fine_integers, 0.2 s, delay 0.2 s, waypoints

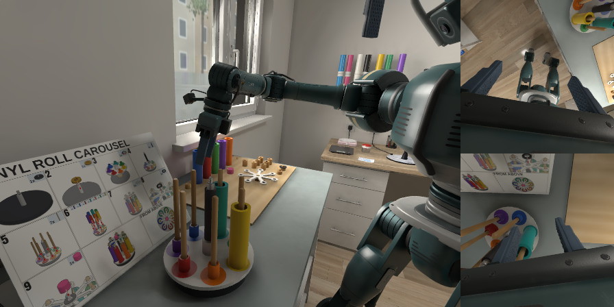R 562 -262 231, 20 -11 -97, -52 -86 -1, 58. L 401 114 503, 0 0 -100, 0 -100 0, 110. Base. Camera 699 343 426, -31 -91 -29, -95 32 4
56185,-26188,23088,29527,-8245,3489,5847,40060,11441,50274,31409,20,8,11000,0,0,0

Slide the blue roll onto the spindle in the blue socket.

56102,-35888,21438,28254,-11614,2823,5847,40081,11486,50274,31413,19,7,11000,10,-7,1
